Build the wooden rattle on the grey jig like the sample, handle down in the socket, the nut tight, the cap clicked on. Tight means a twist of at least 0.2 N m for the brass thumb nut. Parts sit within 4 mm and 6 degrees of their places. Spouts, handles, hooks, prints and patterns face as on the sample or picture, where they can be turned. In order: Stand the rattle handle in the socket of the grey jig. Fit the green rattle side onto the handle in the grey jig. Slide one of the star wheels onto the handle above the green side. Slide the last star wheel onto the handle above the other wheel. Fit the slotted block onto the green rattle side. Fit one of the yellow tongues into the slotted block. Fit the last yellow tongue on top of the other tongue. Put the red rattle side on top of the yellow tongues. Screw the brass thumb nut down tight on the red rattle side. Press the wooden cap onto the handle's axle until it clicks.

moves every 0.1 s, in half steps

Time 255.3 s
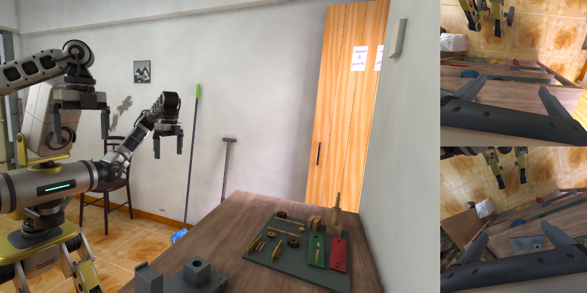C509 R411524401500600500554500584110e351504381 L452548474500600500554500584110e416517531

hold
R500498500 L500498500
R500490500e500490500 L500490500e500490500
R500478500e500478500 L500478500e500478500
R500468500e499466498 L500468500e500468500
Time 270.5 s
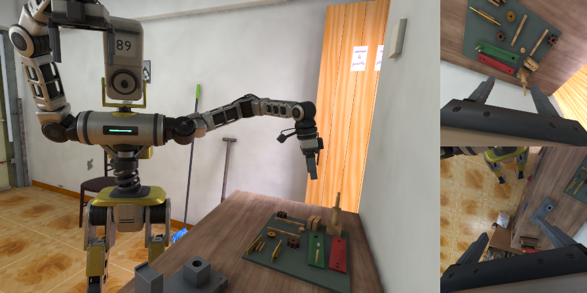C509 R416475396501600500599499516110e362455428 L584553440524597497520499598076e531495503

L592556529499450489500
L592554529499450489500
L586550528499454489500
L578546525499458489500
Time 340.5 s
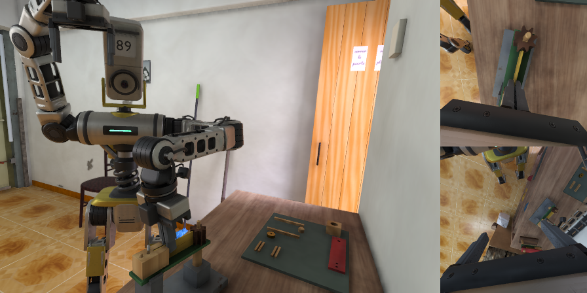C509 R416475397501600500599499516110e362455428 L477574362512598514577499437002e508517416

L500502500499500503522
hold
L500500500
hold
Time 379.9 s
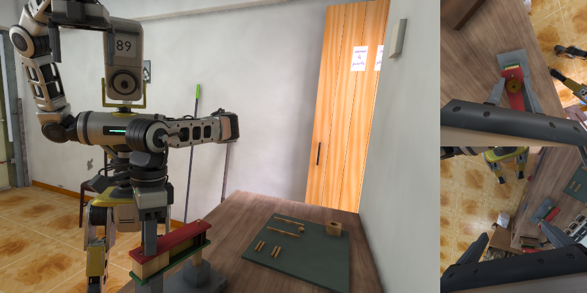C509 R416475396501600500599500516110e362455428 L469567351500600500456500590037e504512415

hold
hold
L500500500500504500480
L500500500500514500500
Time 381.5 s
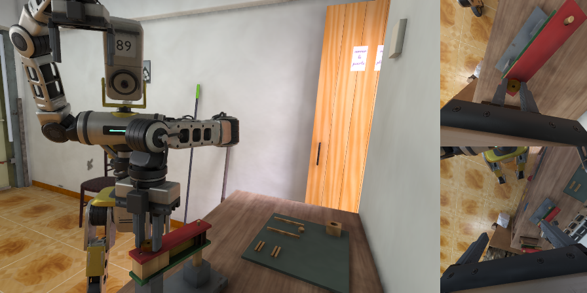C509 R416475396501600500599500516110e362455428 L469567352500600500593500464026e504514414

L500500500500612500500
L500500500500612500500e500500500
L500500500500612500500
L500500500500612500500
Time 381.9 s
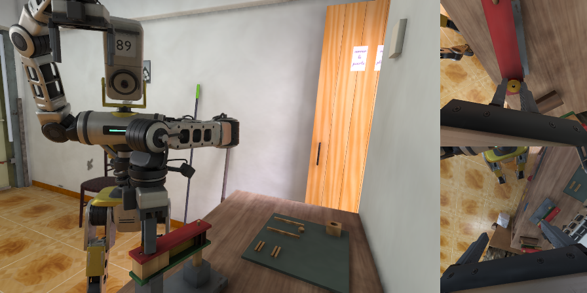C509 R416475396501600500599500516110e362455428 L469567352500600500535500406026e504515414

L500500500500610500500e500500500
L500500500500604500500
L500500500500566500500
hold
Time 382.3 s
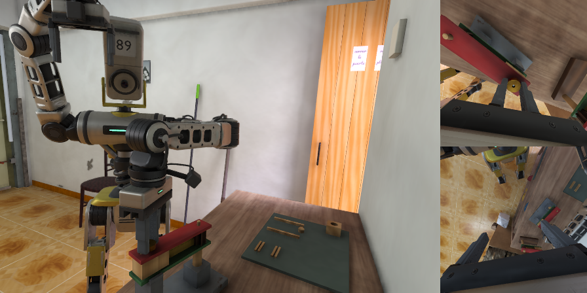C509 R416475396501600500599499516110e361455428 L469567352500600500475500403026e504516414

hold
hold
L500500500500546500500
L500500500500592500500
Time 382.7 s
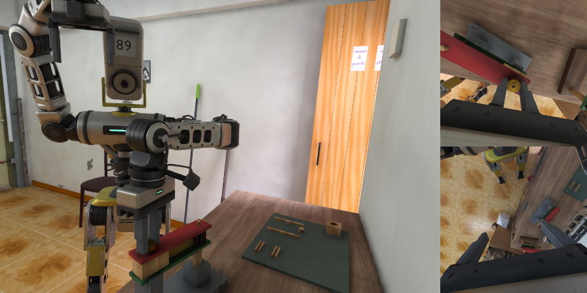C509 R416475396501600500599499516110e361455428 L469567352500600500453500412026e504516414

L500502500499608498500e501496502
L500502500499610498500
L500502500500610500500
L500502500500608500500
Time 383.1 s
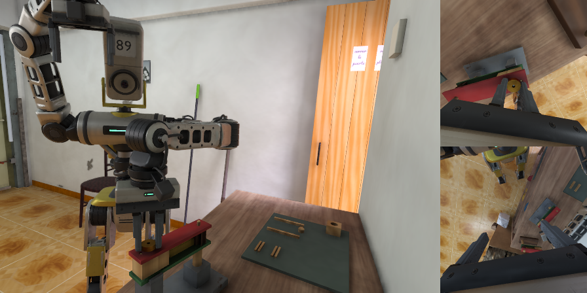C509 R416475396501600500599500516110e362455428 L469567352500600500403500475026e504516414

L500502500500608500500e500500500
L500502500500602500500
L500502500500564500500
L500502500500522500500
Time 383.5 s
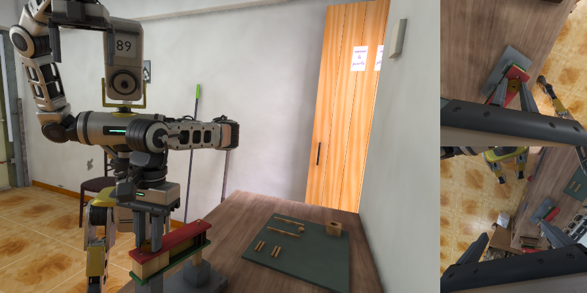C509 R416475396501600500599500516110e362455428 L469567352500600500405500533026e504517414

hold
hold
L500500500500498500511
L500500500500488500500
L500500500500452500500
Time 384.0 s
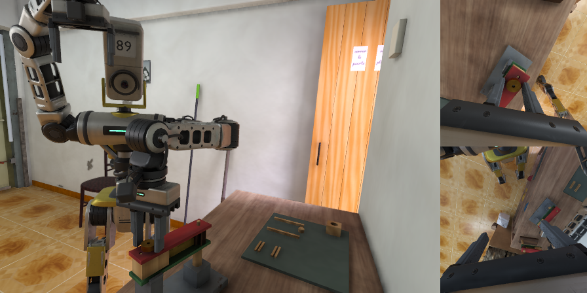C509 R416475396501600500599500516110e362455428 L469567352500600500404500529037e504517414

L500498500500416500500
L500498500500400500500e501490502
L501500497500398500500
L501500497500398500500
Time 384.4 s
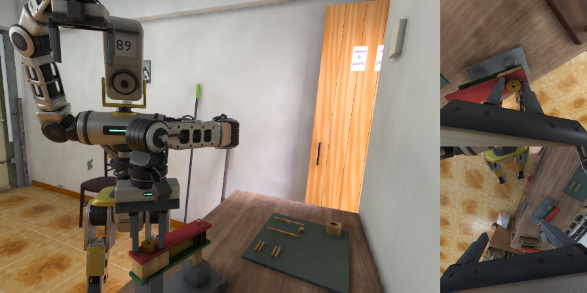C509 R416475396501600500599500516110e362455428 L469567351500600500408500461037e504516414

L500500500500398500500
L498500501500398500500
L500500500500398500500e501494502
L500500500500398500500
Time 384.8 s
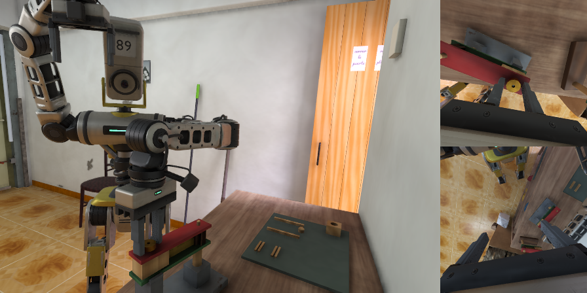C509 R416475396501600500599500516110e362455428 L469567351500600500461500408037e504516414

L500498500500396500500
L501500502500396500500
L500500500500398500500e501496502
L500500500500398500500
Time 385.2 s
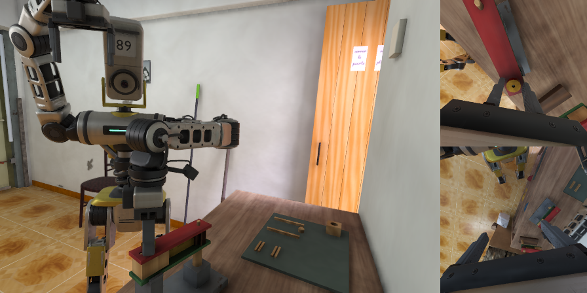C509 R416475396501600500599500516110e362455428 L469567351500600500538500407037e504516414

L500500500500398500500
L500502500500398500500e497492499
L500500500501398502500
L500498500500396500500
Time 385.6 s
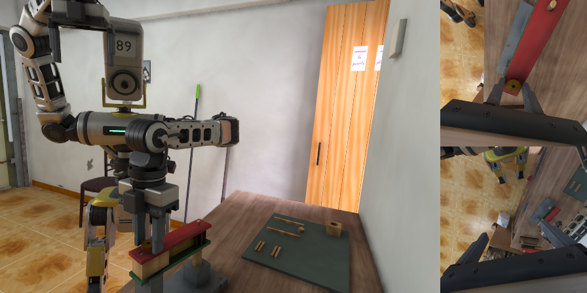C509 R416475396501600500599499516110e362455428 L469567351500600500592500460037e504514414

L500500500500396500500
L500500500500398500500e500498500
L500500500500406500500
L500500500500440500500
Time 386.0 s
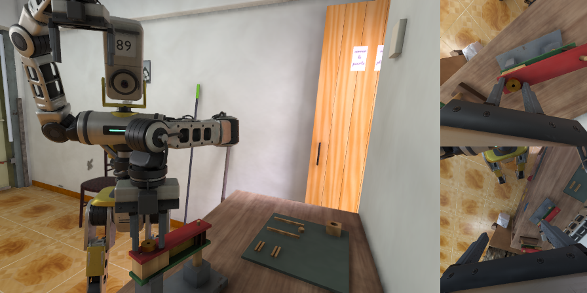C509 R417475396501600500599500516110e362455428 L469567351500600500594500535037e504514414

hold
hold
hold
L500500500500504500480
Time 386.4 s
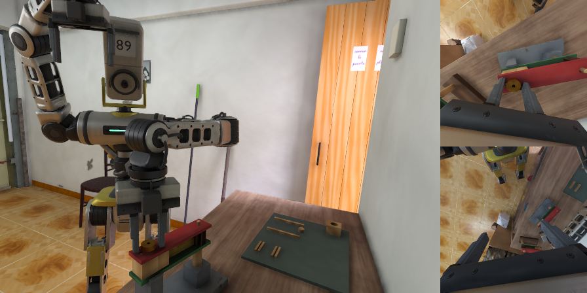C509 R416475396501600500599500516110e362455428 L469567352500600500590500543037e504514414

L500500500500512500500
L500500500500550500500e501496502
L500500500500590500500
L500500500500606500500
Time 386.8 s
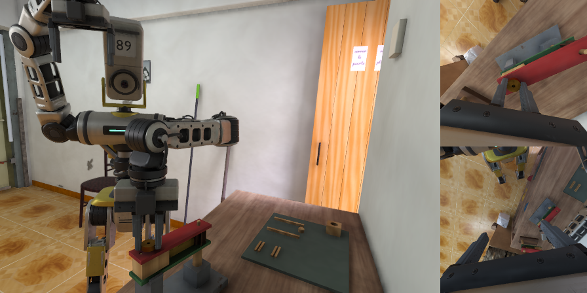C509 R416475396501600500599499516110e362455428 L469567352500600500600500508026e504514414

L500500500500608500500
L500502500500610500500e499500498
L500502500500602500500
L500502500500564500500
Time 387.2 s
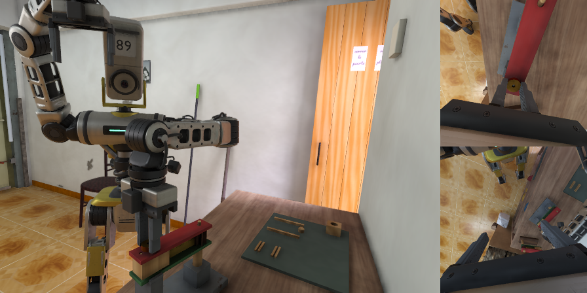C509 R416475396501600500599500516110e362455428 L469567351500600500575500434026e504515414

hold
hold
L500502500500502500500
hold
hold
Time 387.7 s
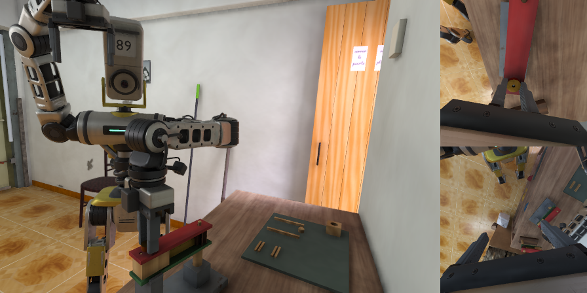C509 R416475396501600500599500516110e362455428 L469567351500600500568500427026e504515414

L500502500500536500500
L500502500500570500500
L500502500500582500500e500496500
L500500500500578500500
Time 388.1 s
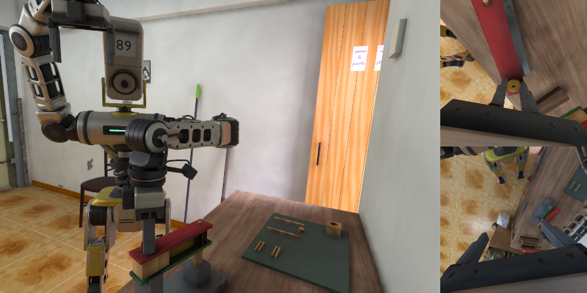C509 R416475396501600500599499516110e362455428 L469567351500600500527500404026e504515414

L500500500500550500500
L500500500500520500500
hold
hold
L500500500500500500500
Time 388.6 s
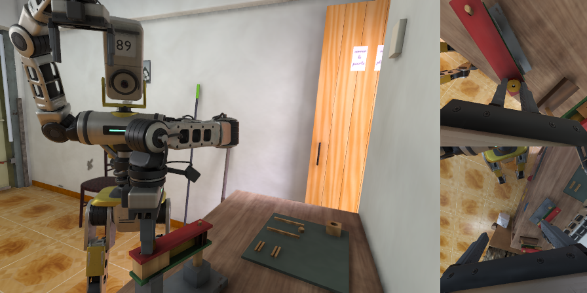C509 R416475396501600500599499516110e362455428 L469567351500600500514500401026e504515414

L500500500500496500500
L500500500500496500500
hold
L502500499500498500500
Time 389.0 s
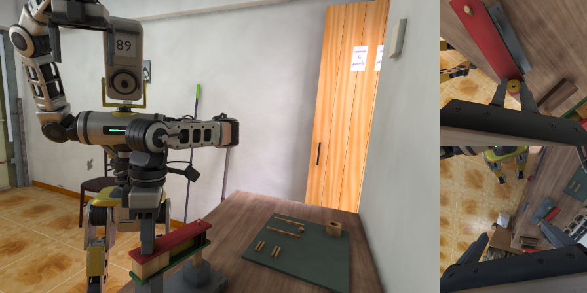C509 R416475396501600500599500516110e362455428 L469567351500600500515500401026e504515414

hold
L500500500500500500514
hold
hold
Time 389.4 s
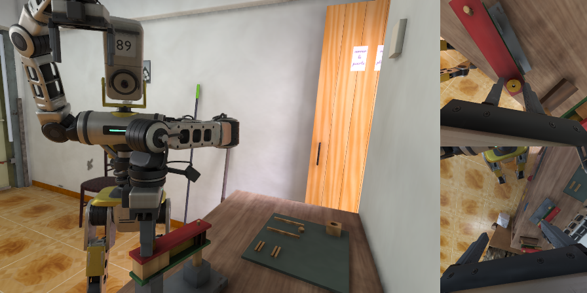C509 R416475396501600500599500516110e362455428 L469567351500600500516500401040e504515414

hold
L500498500
L500480500
L503456501
L508436507
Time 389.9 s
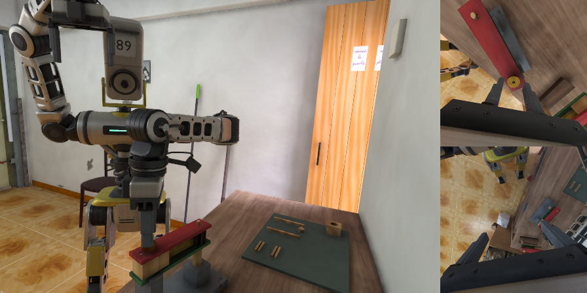C509 R416475396501600500599500516110e362455428 L469560352500600500516500401040e504513415

L519430517500496500503
L541452536500480500500
L563482554500464500500e563488548
L574510562500460500500
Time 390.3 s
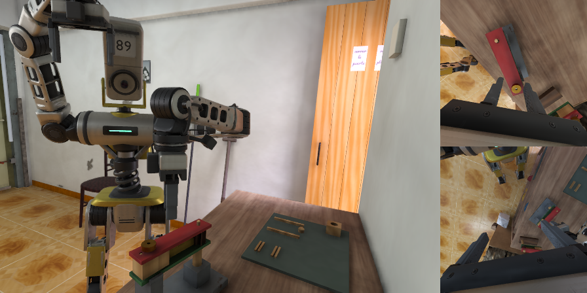C509 R416475396501600500599499516110e362455428 L480552361500600499534499406043e513509421

L575528564501462502500
L577534563503464501500
L577536563502464499500
L576536566500464500500
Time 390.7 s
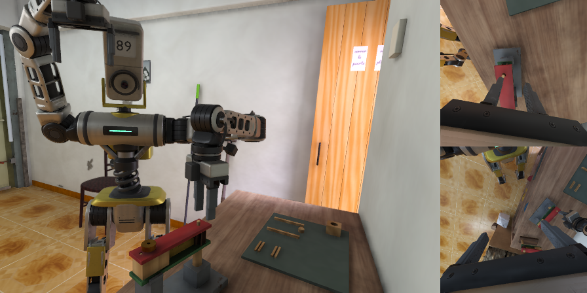C509 R416475396501600500599499516110e362455428 L496560375500600500559500419043e527513437

L576536566500464500500
L575534564502464499500e539514577
L574534562502464499500e532508582
L577536563500464500500
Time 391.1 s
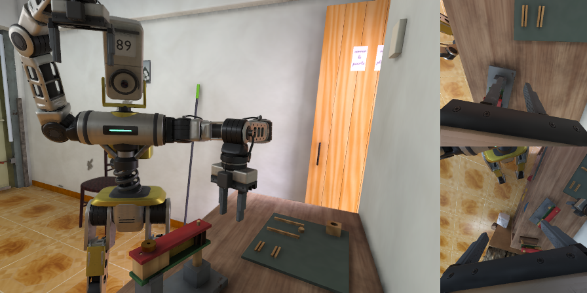C509 R416475396501600500599499516110e361455428 L513568390500600500579500438043e537517455

L577536563501464502500
L575534564500464500500
L575534564502464499500
L575534564502464499500
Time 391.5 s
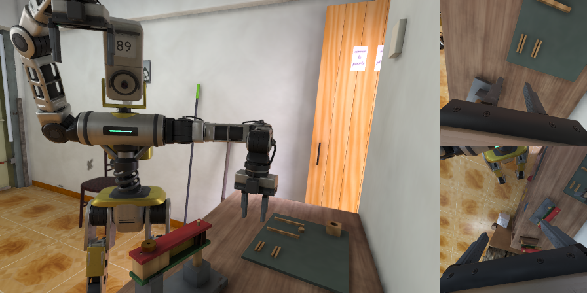C509 R416475396501600500599499516110e362455428 L530575404500600500593500463043e540521473

L578536565500462500500
L577536563500462500500
L575534564500464500500
L575534564500464500500
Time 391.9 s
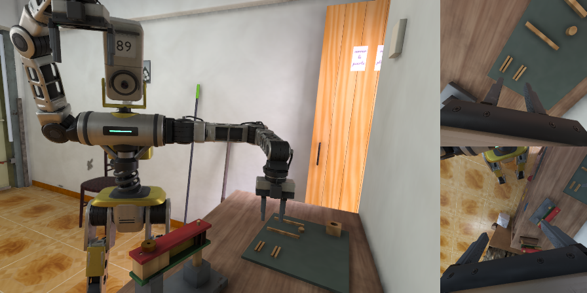C509 R416475396501600500599499516110e362455428 L547583418500600500600500490043e540523488

L577534563500464500500
L577536563502464499500
L575536564502464499500
L575536564500464500500
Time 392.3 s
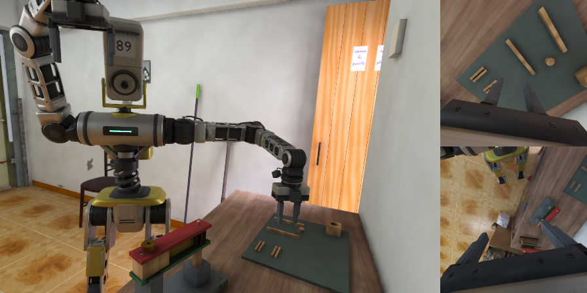C509 R416475396501600500599499516110e362455428 L563591432499600500598500518043e538523498

L575534564499464498500
L570532559499466498500
L563528554500470500500
L548522539500476500500
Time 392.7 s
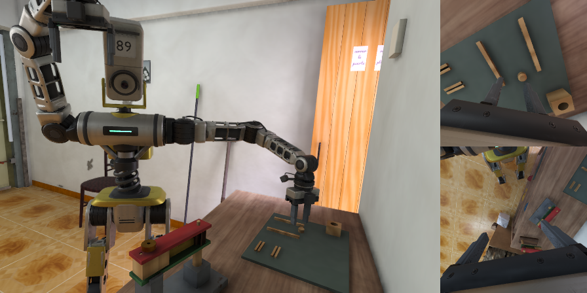C509 R416475396501600500599499516110e362455428 L578598445499600500591501542043e537523501

L532514525500484500500
L515506513
L504502503
hold
hold
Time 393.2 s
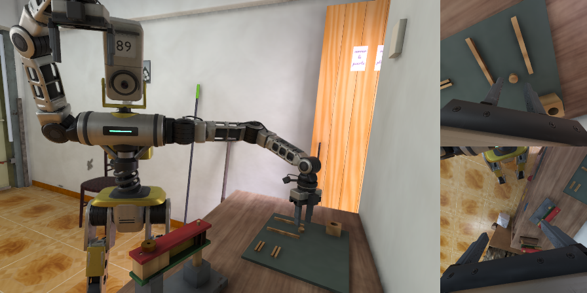C509 R416475396501600500599499516110e362455428 L581599448499600500589501546043e537523500

L497516499499500498492
L497532499
L498534501
L500528500
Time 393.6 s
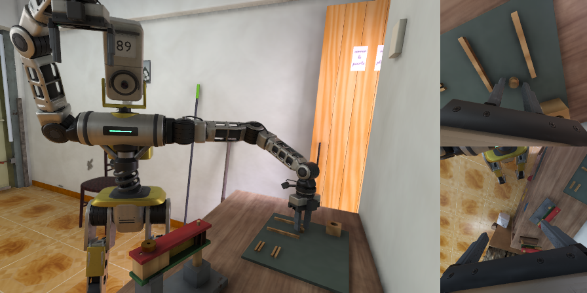C509 R416475396501600500599500516110e362455428 L581605448500600499589500546035e537523499

L500516500
hold
hold
L500500500500500500465
hold
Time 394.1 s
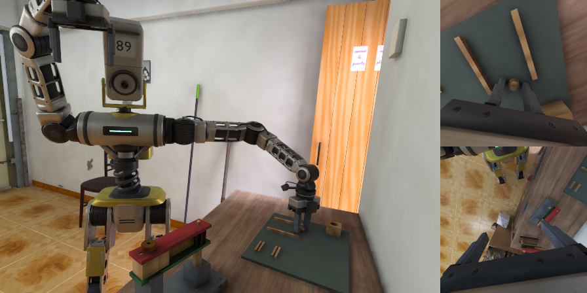C509 R416475396501600500599500516110e362455428 L581607448500600499589500546024e538523498

hold
hold
L498496501
Re500498500 L494480496e498506510
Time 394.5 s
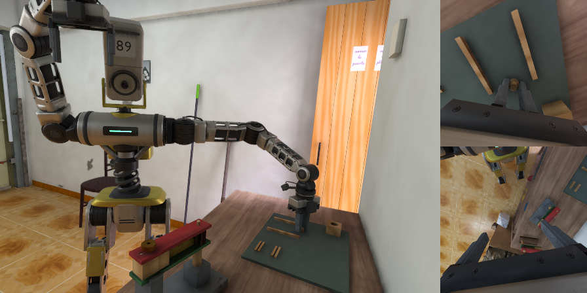C509 R417475396501600500599500516110e362455428 L580606448500600500589500546021e537523499

L486460489
L462454467501502502500
L438454450
L426456438502502499500
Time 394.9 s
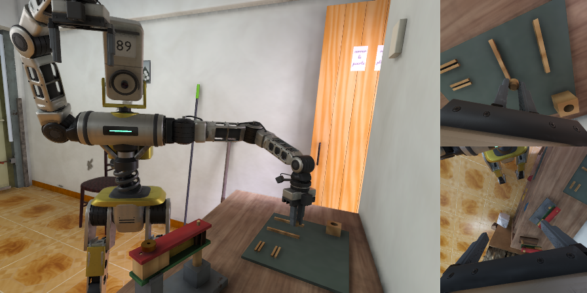C509 R416475396500600500599500516110e362455428 L571596439500600500589500545021e537523501

L423458437500504500500
L423458437
L422458435500502500500
L421458436500504500500
